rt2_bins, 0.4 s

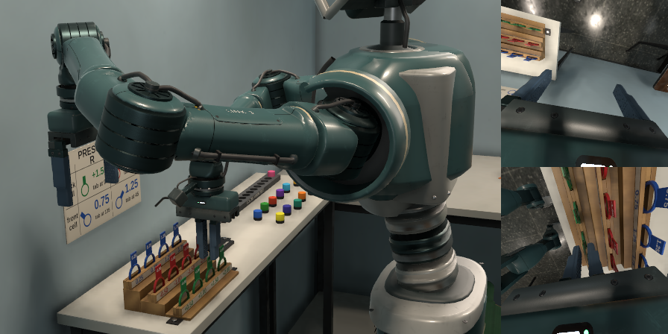R 371 -14 76, 0 1 -100, 100 0 0, 12. L 411 296 294, 0 0 -100, 0 100 0, 110. Base. Camera -221 1181 614, 37 -89 -27, -92 -38 -2

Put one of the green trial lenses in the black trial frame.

0 129 128 126 128 128 128 254 128 128 128 128 128 128 0 128 128 128
